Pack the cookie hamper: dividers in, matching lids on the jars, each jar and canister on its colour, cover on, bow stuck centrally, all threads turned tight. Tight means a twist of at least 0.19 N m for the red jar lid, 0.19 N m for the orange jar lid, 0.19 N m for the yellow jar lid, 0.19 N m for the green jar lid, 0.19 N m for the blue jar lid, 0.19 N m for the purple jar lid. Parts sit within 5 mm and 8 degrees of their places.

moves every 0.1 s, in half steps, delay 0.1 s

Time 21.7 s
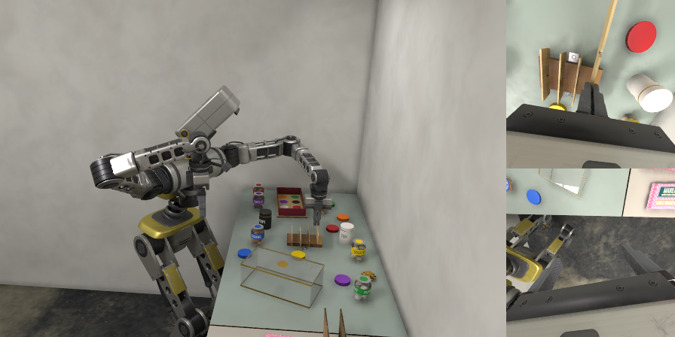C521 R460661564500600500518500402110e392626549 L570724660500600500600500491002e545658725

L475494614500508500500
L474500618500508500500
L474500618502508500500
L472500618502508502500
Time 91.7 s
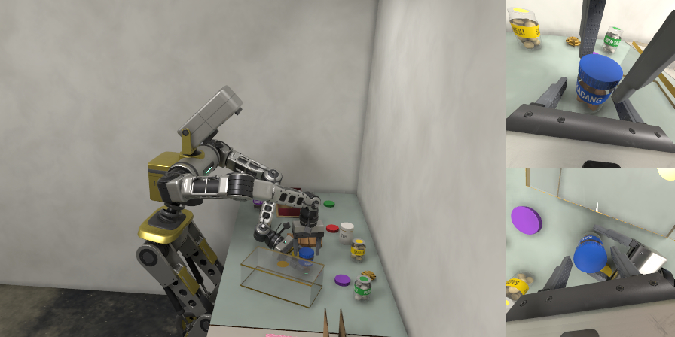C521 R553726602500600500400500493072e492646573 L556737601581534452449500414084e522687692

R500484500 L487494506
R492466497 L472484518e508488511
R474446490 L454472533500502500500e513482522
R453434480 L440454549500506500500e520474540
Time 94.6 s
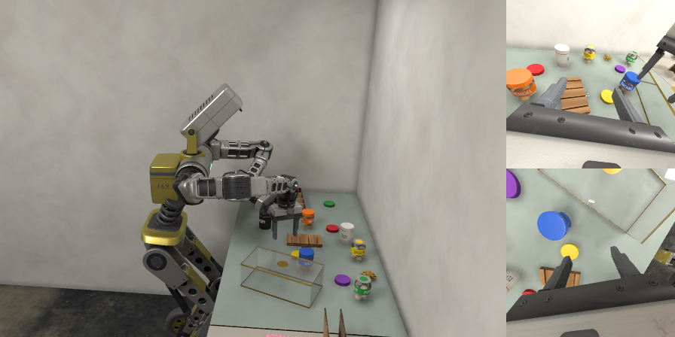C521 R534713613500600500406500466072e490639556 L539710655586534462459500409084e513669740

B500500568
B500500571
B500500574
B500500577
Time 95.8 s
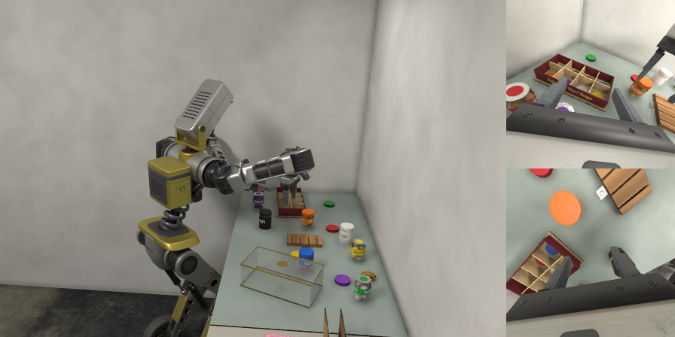C521 R542713695500600500452500412072e546639621 L518710730590534528529500404084e443669776

B500500583
B500500580
B500500578
B500500576
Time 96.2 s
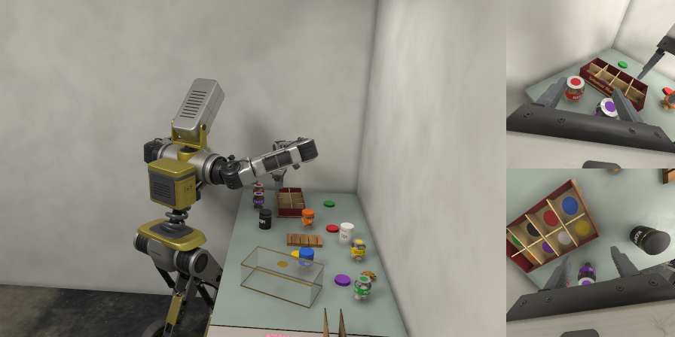C521 R531713722500600500476500403072e553639652 L499710750580534549552500415084e415669776

B500500574
B500500570
B500500567
B500500563
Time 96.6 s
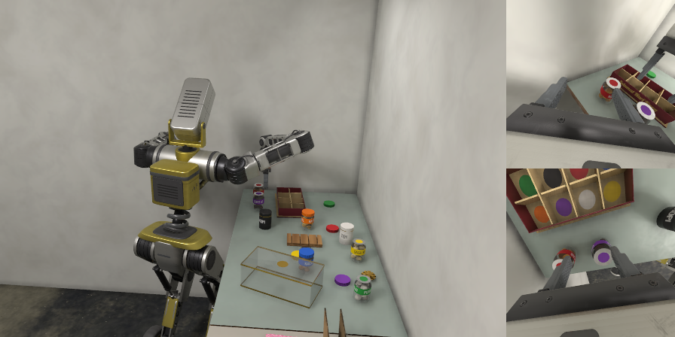C521 R516713743500600500498500400072e553639680 L478710763567534566570500428084e390669770

B500500558
B500500553
B500500549
B500500544
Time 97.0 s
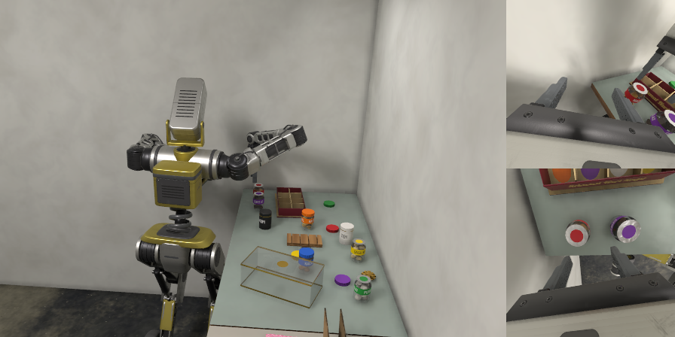C521 R501713756500600500515500401072e548639702 L460710770555534576581500442084e371669761

L502500498 B500500539
B500500533
R502500498 B500500528
B500500522
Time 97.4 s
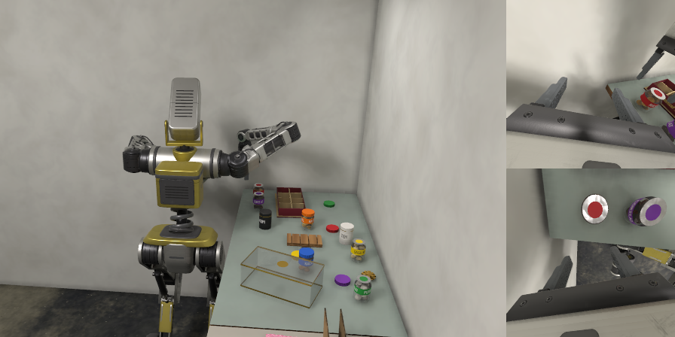C521 R490713764500600500526500404072e542639716 L448710772546534582587500451084e360669753

B500500516
L502500500 B500500509
hold
hold
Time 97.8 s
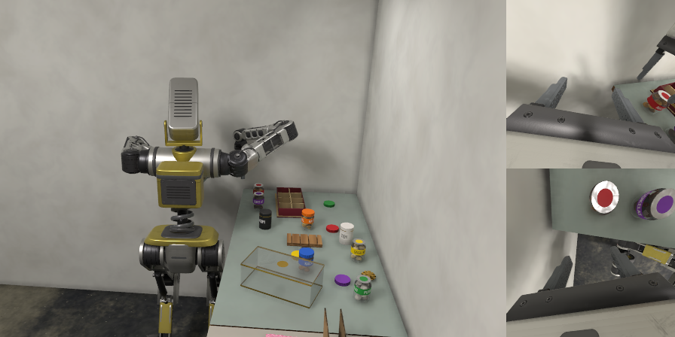C521 R486713766500600500530500405072e540639721 L444710773542534584589500455084e356669749

hold
hold
E498500
E482500
E453500
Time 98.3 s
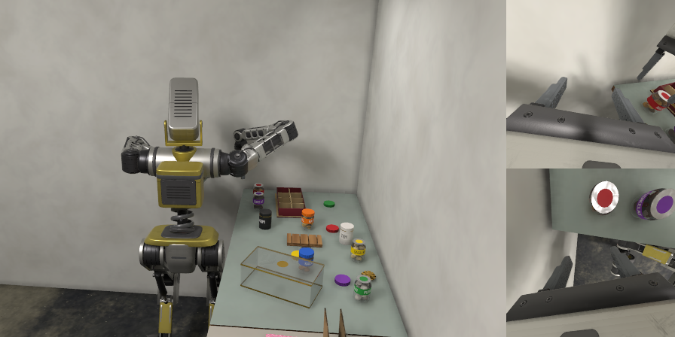C521 R486713766500600500530500405072e540639721 L444710773542534584589500455084e356670749

E418500
E392500
E380500
E387500
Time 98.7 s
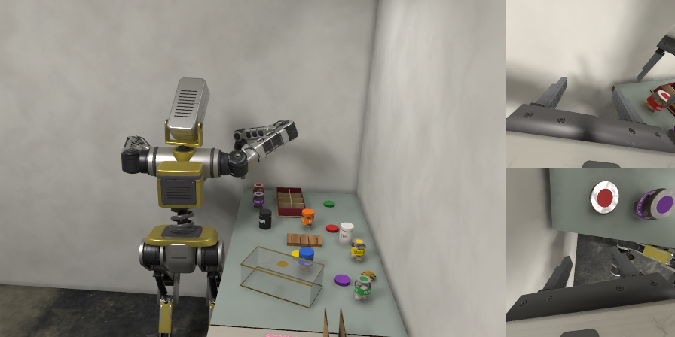C521 R486713766500600500530500405072e540639721 L444710773542534584589500455084e356670749

E411500
E446500
hold
hold
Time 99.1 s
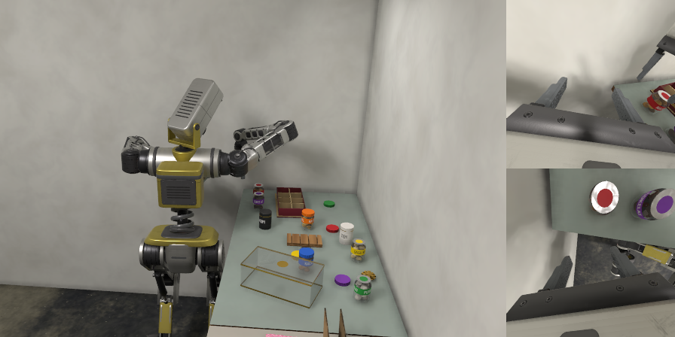C521 R486713766500600500530500405072e540639721 L444710773542534584589500455084e356670749

hold
hold
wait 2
R515500496500496500500
R535500494500492500500
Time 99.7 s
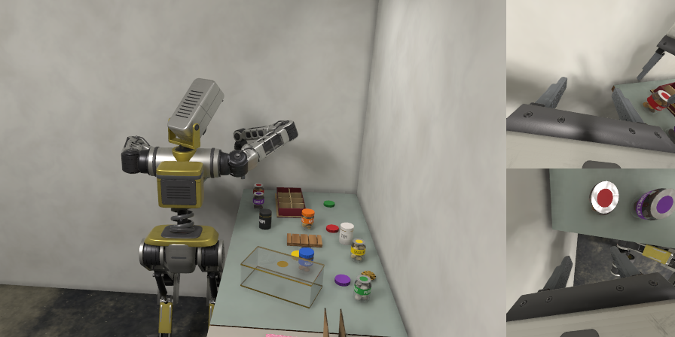C521 R486713766500600500530500405072e540639721 L444710773542534584589500455084e356670749

R567500489500488500500
R595500483500482500500e555540434
R614500482500476500500e557550422
R623500480499474498500e549546418
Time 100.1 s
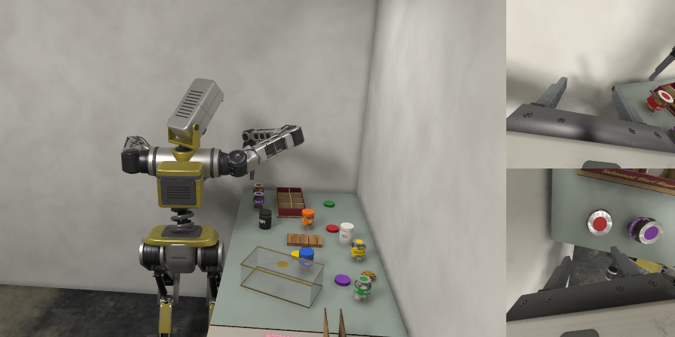C521 R500713764499600500539500408072e548644712 L444710773542534584589500455084e356670749

R626500478499474498500e539542418
R626500478499474498500e531548424
R627500479500474497500e521542432
R627500479500474497500
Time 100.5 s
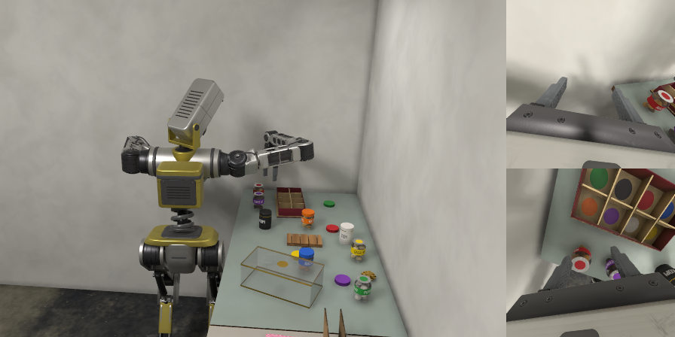C521 R527713759499600500557500418072e558655694 L444710773542534584589500455084e356669749

R626500481500474500500
R627500479499474498500
R627500479499474498500
R624502479499474498500
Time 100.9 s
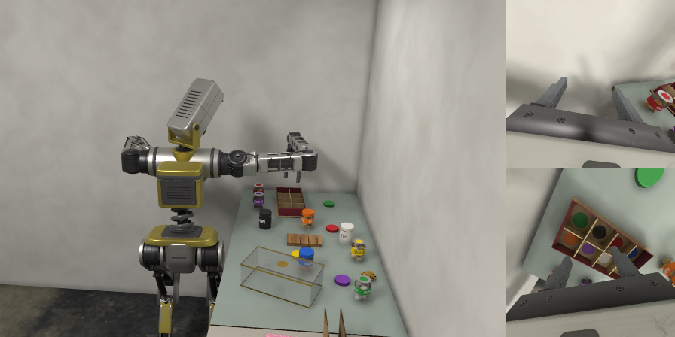C521 R555713755499600500572500430072e560661683 L444710773542534584589500455084e356670749

R626512481499474498500
R626526481499474498500
R618546484502476499500
R606560485502478499500
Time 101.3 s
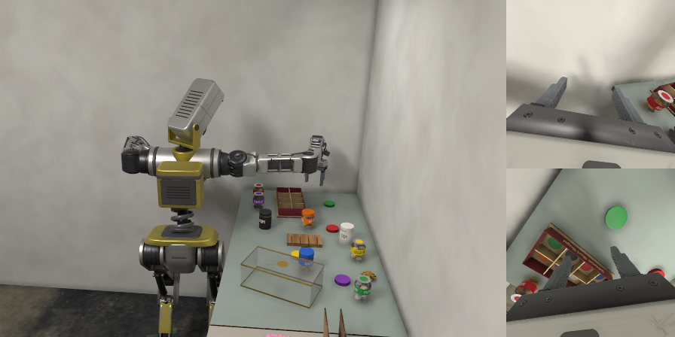C521 R582716750499600499584500446072e560662682 L444710773542534584589500455084e356670749

R577552489500484497500
R548534497500490497500
R521516502500494497500
R507504502
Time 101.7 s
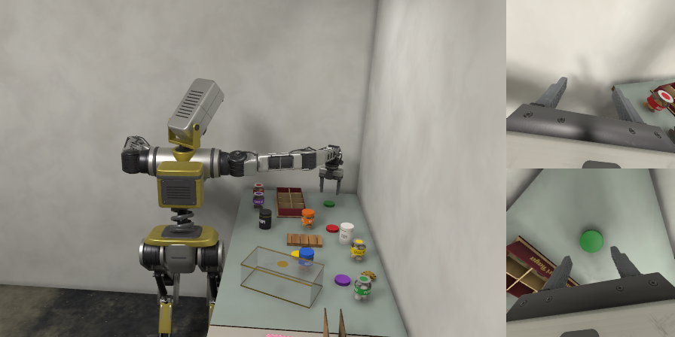C521 R599727747499600500590500456072e559662688 L444710773542534584589500455084e356670749

hold
hold
hold
hold
R498520501
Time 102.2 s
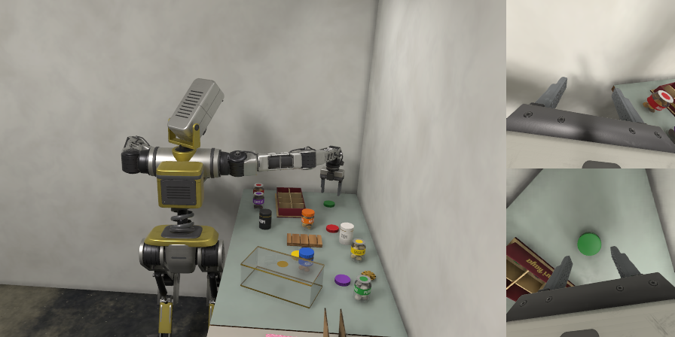C521 R600727747500600500590500457072e559662689 L444710773542534584589500455084e356670749

R497540502
R498560501
R498568501
R498552501
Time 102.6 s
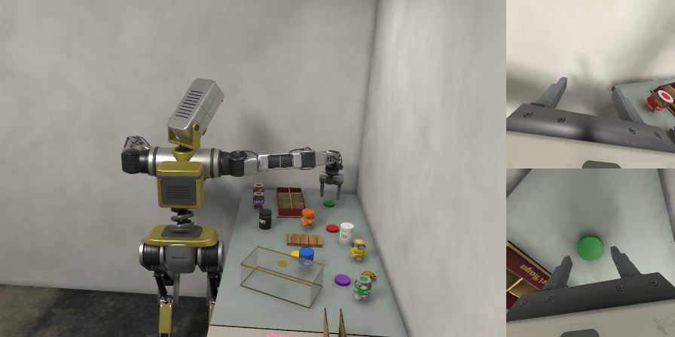C521 R600735748500600500590500457072e559663691 L444710773542534584589500455084e356670749

R500528500
R500510500
R500502500501500502460
R500500500501500502460
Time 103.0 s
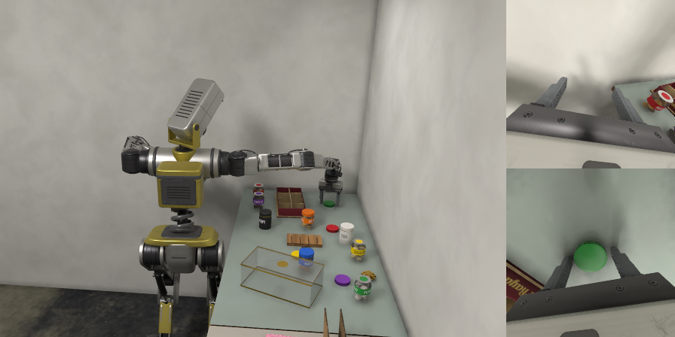C521 R600743748500600500590500457072e558664694 L444710773542534584589500455084e356670749

R500500500500500500460
R500500500500500500490
R497498500500500500490
R489490496500500500490
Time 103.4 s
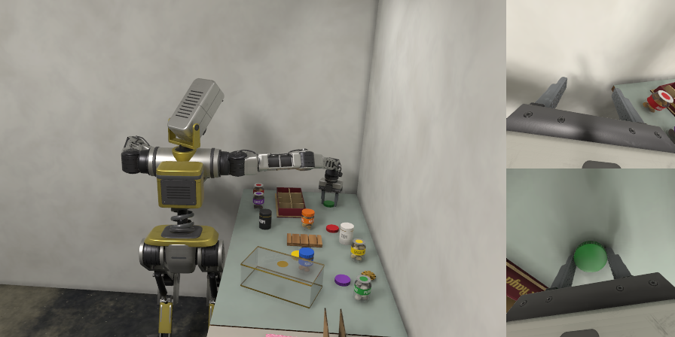C521 R600743748500600500590500457055e558665694 L444710773542534584589500455084e356670749

R476476491
R451456482
R428438474
R410422467
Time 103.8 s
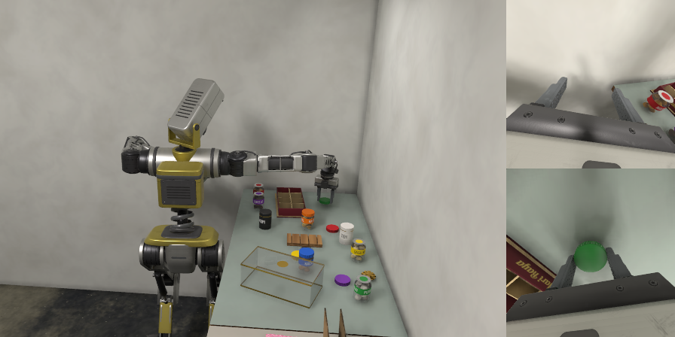C521 R592736745500600500590500457055e560664684 L444710773542534584589500455084e356670749

R400412463
R394416459
R394430459498500501500
R404452465
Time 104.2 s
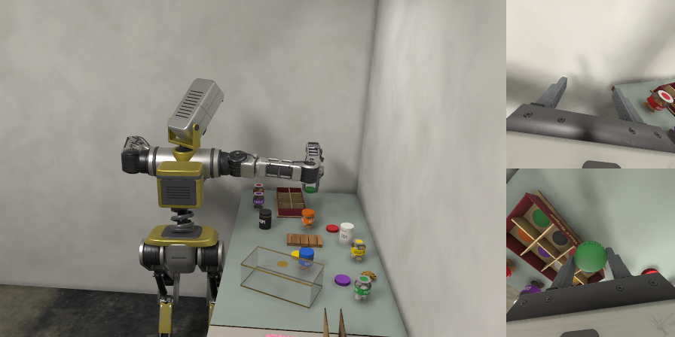C521 R570718737500600501590500457055e559668666 L444710773542534584589500455084e356670749

R417472470498500501500e494516475
R440488477
R462496486
R481502494
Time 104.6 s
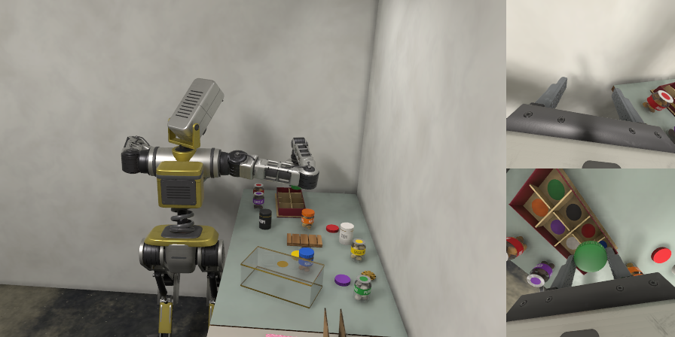C521 R555712731501600501590500457055e558671660 L444710773542534584589500455084e356669749

R494502499
hold
hold
B500500497
B500500490
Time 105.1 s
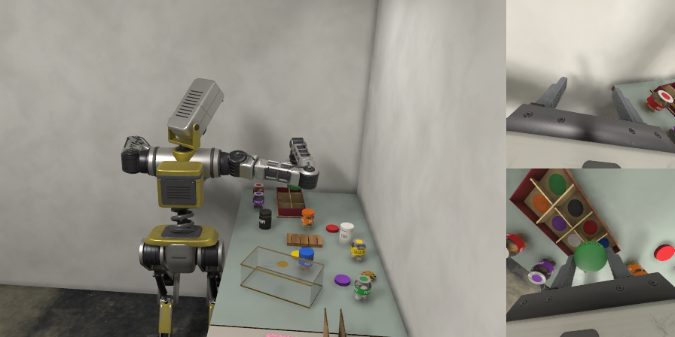C521 R553712730500600500590500457055e558671659 L444710773542534584589500455084e356670749

B500500479
R502500499 B500500467
L502500499 B500500456
R500500497 B500500447
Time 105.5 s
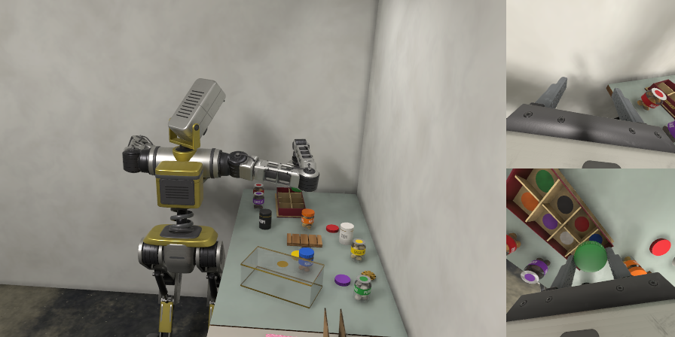C521 R557712723500600500588500452055e557671652 L451710772547534581587500450084e361670754

B500500439
B500500432
R501500499 L503500500 B500500428
B500500425
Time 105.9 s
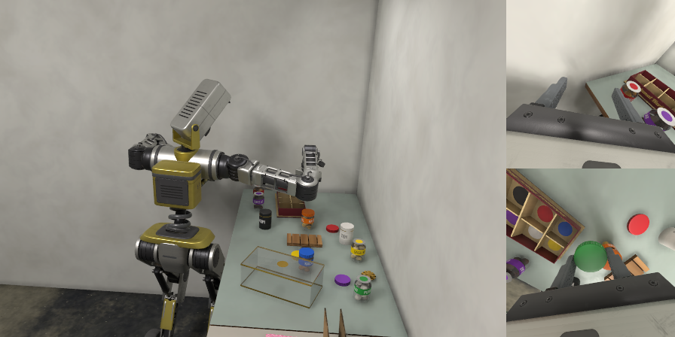C521 R565712698500600500577500437055e553671628 L470710766561534571576500435084e379670765

R500500500500502500500 B500500423
B500500423
B500500425
B500500429
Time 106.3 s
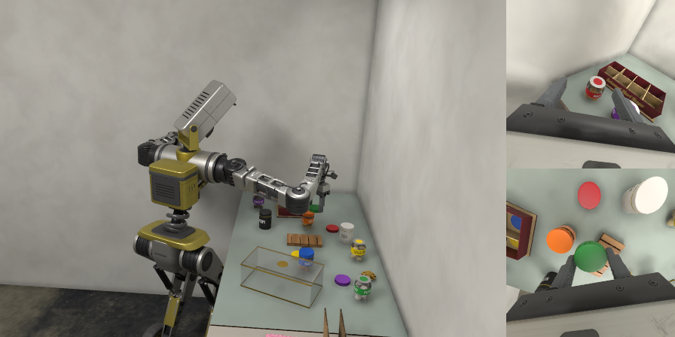C521 R570712666500600500560500420055e541671601 L493710754576534555559500419084e404670774

B500500434
B500500441
B500500449
L498500501 B500500459
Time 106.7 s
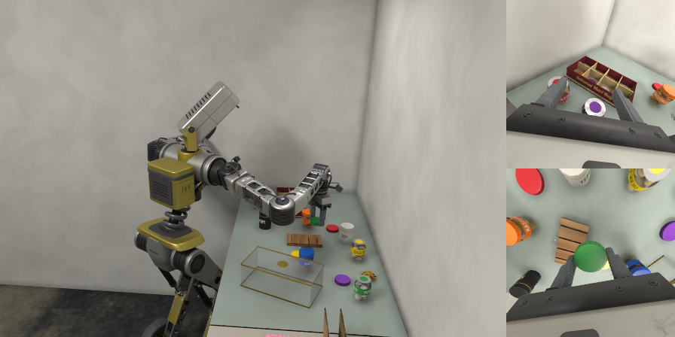C521 R567712637500600500542500409055e526671579 L510710739586534539541500409084e427670777

B500500470
R502500502 B500500481
B500500491
R500500502 L500500502
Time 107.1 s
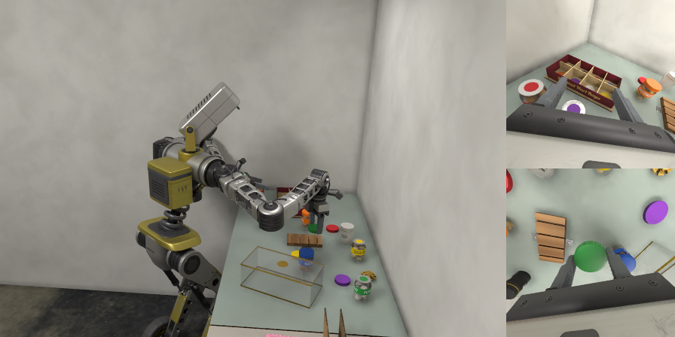C521 R564712624500600500533500406055e517671570 L517710731589534530532500405084e438670777

R500500502500498500500
hold
hold
hold
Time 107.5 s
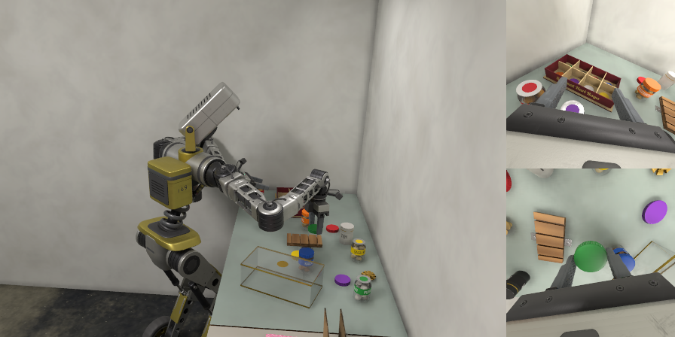C521 R564712624500600500534500406055e517671570 L517710731589534530531500405084e438670777

R506498489500488500500
R512496471500474500500
R524496447500450500500
R535498426498428500500
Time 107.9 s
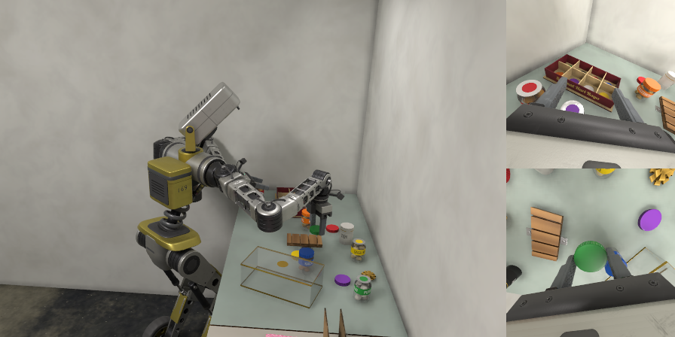C521 R566712620500600501547500412055e516671570 L517710731589534530531500405084e438670777

R541500413498416500500
R543500407498408500500e485482490
R544500405498406500500e491476493
R545498407498406500500e502488500
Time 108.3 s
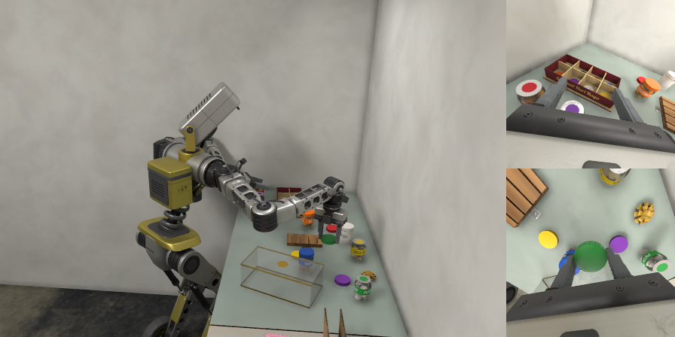C521 R575712600500600500591500458055e512670567 L517710731589534529531500405084e438670777

R545498407500406500500
R543502409500408500500
R543502411498412498500
R542500415498414498500
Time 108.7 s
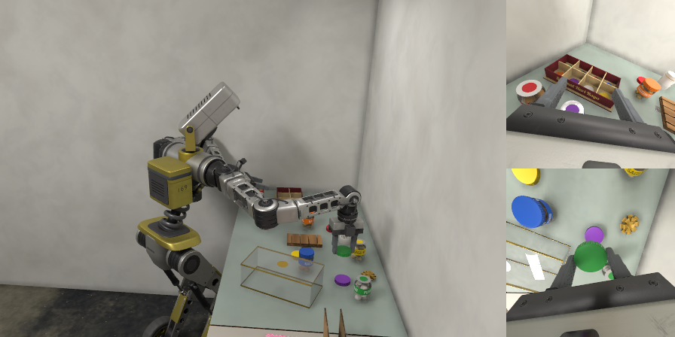C521 R584712580499600501597500525055e514667568 L517710731589534529531500405084e438669777

R537500426498424500500
R525500449498446500500
R516500470498468498500
R508500487498486498500
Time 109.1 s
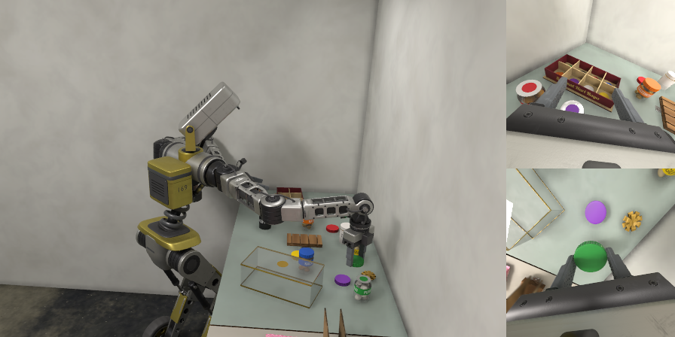C521 R591712566500600500574500567055e519665571 L517710731589534530531500405084e438669777

R502500498500496500500
hold
hold
hold
R509512491500492500500
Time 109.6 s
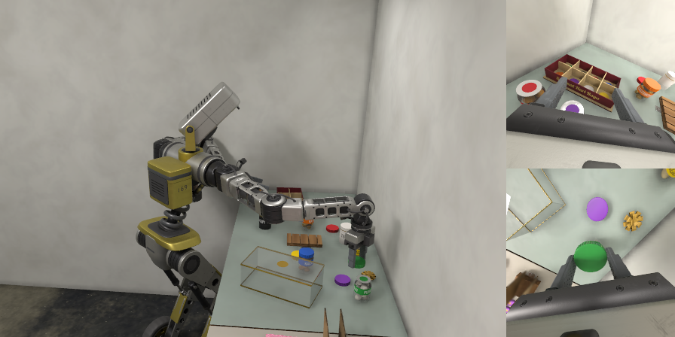C521 R592712565500600500572500570055e520665572 L517710731589534530531500405084e438669777

R521526483500484500500
R528540476500480500500
R528550476500478500500
R517546482
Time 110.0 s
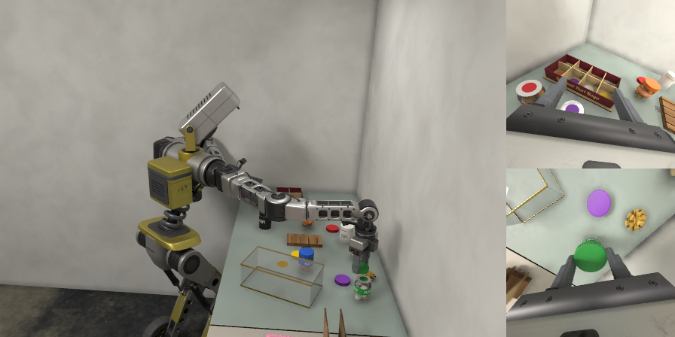C521 R595717562500600501564500577055e525664575 L517710731589534530531500405084e438669777

R507536493498496500500
R500524498
R500518502500504498500
R500514500500532500500
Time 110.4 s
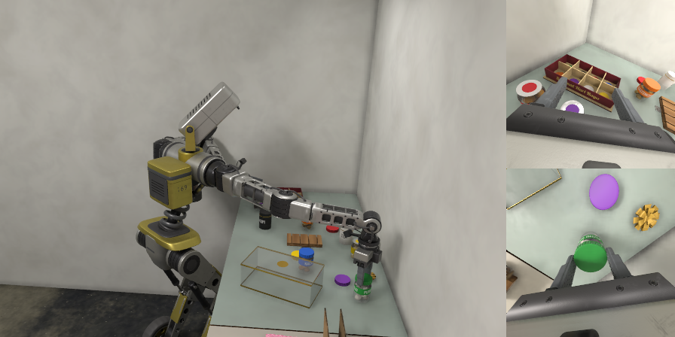C521 R598725560500600500560500580055e528664579 L517710731589534529531500405084e438669777

R500514500500562502500
R500514502502586500500
R500514502502602500500
R500514502500608500500
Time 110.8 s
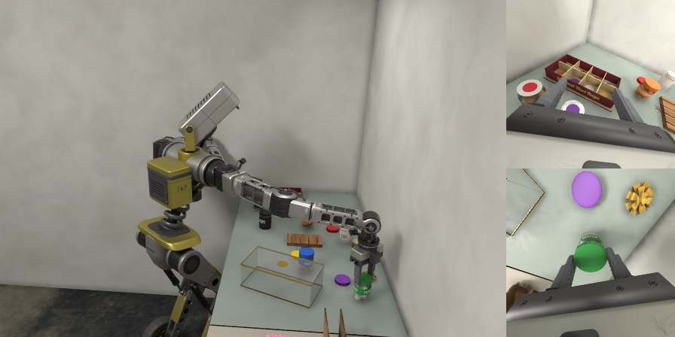C521 R598725560501600500587500550055e528664578 L517710731589534529531500405084e438670777

R500514502500610500500
R500514502502610500500
R500514502502610500500e500506502
R500514502500610500500e500506500
